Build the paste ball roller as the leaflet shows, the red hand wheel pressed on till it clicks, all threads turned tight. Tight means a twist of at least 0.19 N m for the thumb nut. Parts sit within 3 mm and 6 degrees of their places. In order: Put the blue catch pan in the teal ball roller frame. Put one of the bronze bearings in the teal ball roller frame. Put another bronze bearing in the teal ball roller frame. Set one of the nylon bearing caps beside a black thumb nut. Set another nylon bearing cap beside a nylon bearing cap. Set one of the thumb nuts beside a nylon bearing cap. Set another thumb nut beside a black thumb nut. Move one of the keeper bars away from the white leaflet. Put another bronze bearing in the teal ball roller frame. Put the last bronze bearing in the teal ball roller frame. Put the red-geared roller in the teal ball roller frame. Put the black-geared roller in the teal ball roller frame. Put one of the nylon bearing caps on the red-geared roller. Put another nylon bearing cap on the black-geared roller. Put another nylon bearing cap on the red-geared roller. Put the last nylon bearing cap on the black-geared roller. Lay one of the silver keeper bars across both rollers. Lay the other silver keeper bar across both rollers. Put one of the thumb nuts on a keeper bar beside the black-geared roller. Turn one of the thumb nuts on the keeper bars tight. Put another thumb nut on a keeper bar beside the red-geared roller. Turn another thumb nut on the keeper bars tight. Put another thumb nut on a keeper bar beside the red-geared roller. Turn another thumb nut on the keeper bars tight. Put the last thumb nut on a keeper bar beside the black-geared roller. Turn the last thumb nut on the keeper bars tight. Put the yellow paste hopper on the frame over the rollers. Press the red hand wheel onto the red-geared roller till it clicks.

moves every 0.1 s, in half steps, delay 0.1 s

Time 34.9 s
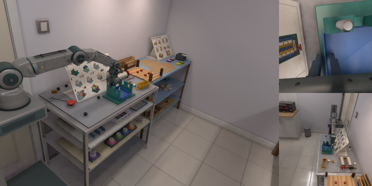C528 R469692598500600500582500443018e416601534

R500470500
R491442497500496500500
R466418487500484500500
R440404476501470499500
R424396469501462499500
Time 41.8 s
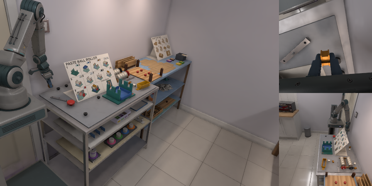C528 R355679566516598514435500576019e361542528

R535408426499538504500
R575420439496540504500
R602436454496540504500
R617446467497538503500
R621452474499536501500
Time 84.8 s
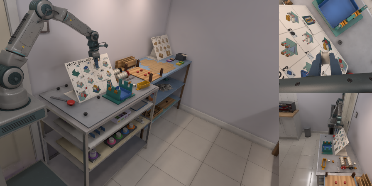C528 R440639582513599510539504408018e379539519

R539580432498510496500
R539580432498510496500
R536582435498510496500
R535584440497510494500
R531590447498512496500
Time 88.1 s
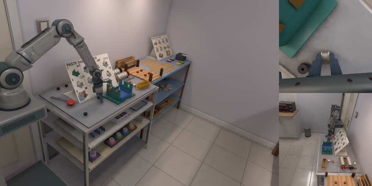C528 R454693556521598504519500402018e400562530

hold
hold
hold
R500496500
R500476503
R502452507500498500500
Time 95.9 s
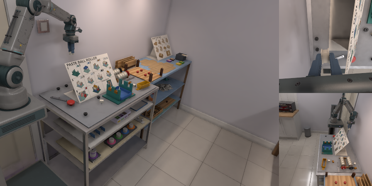C528 R389620597501600498588499453018e364535518

R582506431496468502500
R580526433496470502500
R573548434499472501500e522496482
R565564440501476501500
R555576445503478500500
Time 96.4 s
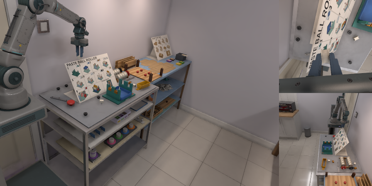C528 R410622580500600494598499478018e372532511

R551582449504482498500
R547588453506482500500
R544590456506484500500
R543590458503484500500
R540592461503484500500
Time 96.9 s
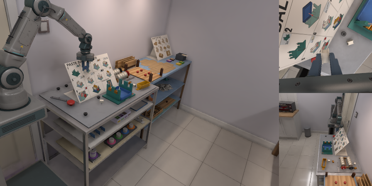C528 R423644567500600498600500496018e380534510

R540594466503484500500
R540596469503486500500
R540598472501486499500
R538600475501486499500
R536598476500486500500
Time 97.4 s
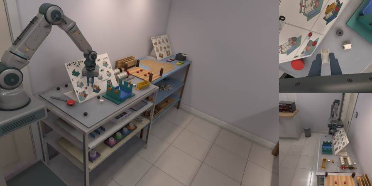C528 R433668558500600500600500509018e394544515

R535592478500488500500
R524576487501492499500
R511554494501496499500
R504528498
R501510499
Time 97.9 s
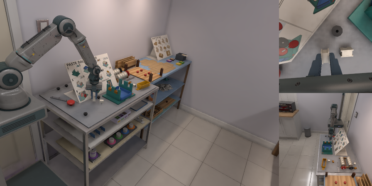C528 R440690554500600500598500518018e407557519

hold
hold
hold
R500504500
R500508500
R500512500
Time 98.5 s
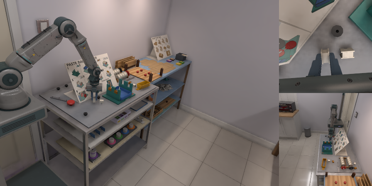C528 R440691553500600500598500518018e407558520

R500512500
R500510500
R500500500
hold
hold
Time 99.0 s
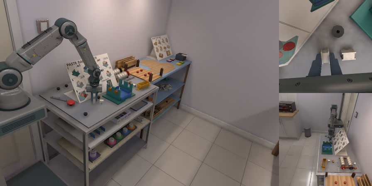C528 R440693553500600500598500518018e408560520

hold
hold
hold
R500500500500500500517
hold
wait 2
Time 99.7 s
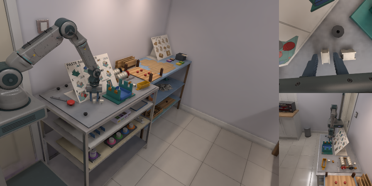C528 R440693553500600500598500518035e408560520

R500498500
R500480500
R499458499
R478438485
R454428467497498500500
R431428454
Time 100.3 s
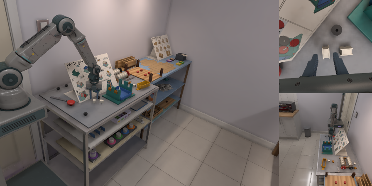C528 R439686552500600500598500518035e405554517

R421436447497498500506
R415442444496498502500
R411446449496496502500
R403452460
R396462470499496501500
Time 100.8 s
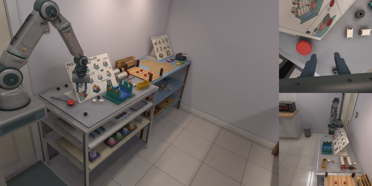C528 R419669540500600498598500521041e388535507

R389474483499496501500
R387484497499496501500
R387494512500496500500
R389504524500494500500
R394512540500494500500
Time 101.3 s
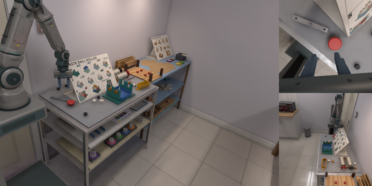C528 R390663536501600498597500524041e371527501

R400518554500496500500
R413524572501496501500
R427530583501496501500
R446536595501496501500
R463538603503496500500
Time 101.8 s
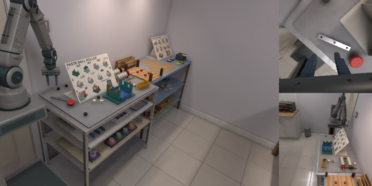C528 R366668552501600498596500528041e361531513

R483538608504494501500
R502536609504492501500
R521532608501492501500
R534530607501492501500
R542530604501494501500e524564556
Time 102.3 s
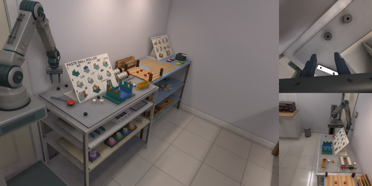C528 R363678579501600499594500533041e361545532

R547530599501494501500
R535534577501494499500
R522542546501496499500
R509532517
hold
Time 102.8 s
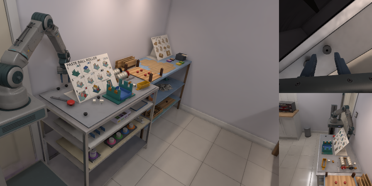C528 R372687601500600499592500538041e366561544

hold
R500498500
hold
R500514500
R500532500
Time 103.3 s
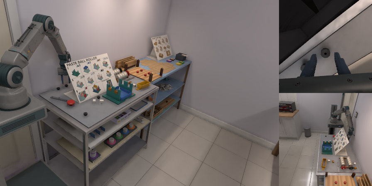C528 R373688601500600500592500538041e367562545

R500538500
R499532501
R500518500
hold
hold
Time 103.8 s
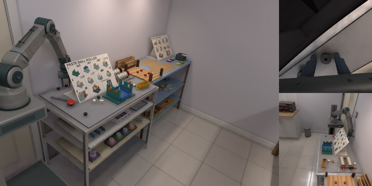C528 R372696601500600500592500538041e367567548

R500498500500500500460
hold
hold
R500500500
hold
R500488500
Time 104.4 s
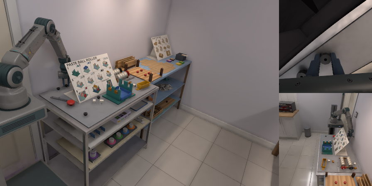C528 R372696602500600500592500538024e367567548

R500474500
R500464500
R501464499
R500474500
hold
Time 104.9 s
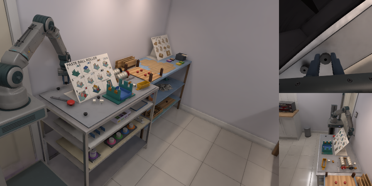C528 R373689602501600500592500538024e367563546

hold
hold
R490488479
R478474457
R463458429
R455450414
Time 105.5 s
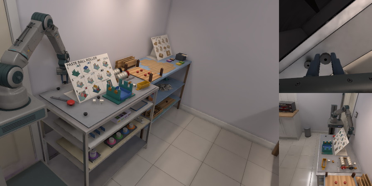C528 R370686597500600500592500538024e365558543

R451446404
R455446399
R463450393
R480458390
R508474389
